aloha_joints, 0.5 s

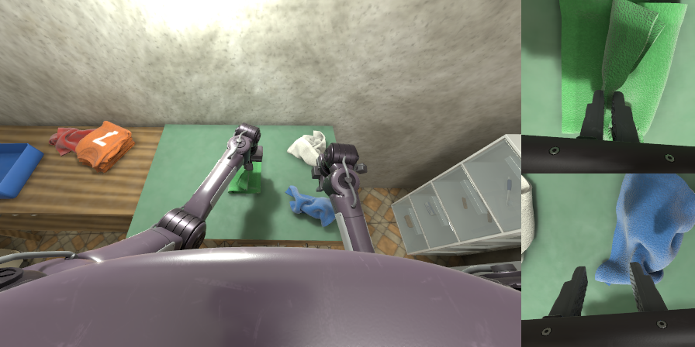R joints -5 4 -7 111 14 -97 -96, 443 -212 152, 14 0 -99, -99 0 -14, 44. L joints 27 -7 -24 59 3 -85 21, 562 54 78, 5 8 -100, 1 100 8, 8. Torso joints 846. Base. Head 0 60. Camera 122 -1 780, 50 0 -87, 0 -100 0
[0.469, -0.121, -0.417, 1.029, 0.049, -1.491, 0.371, 0.07, -0.095, 0.066, -0.127, 1.933, 0.248, -1.695, -1.675, 0.40, 0.846, 0.000, 0.000, 0.000, -0.002, 1.048]

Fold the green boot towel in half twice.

[0.544, -0.168, -0.456, 0.833, -0.006, -1.412, 0.471, 0.04, -0.094, 0.066, -0.127, 1.934, 0.248, -1.697, -1.675, 0.40, 0.846, 0.000, 0.000, 0.000, -0.003, 1.048]
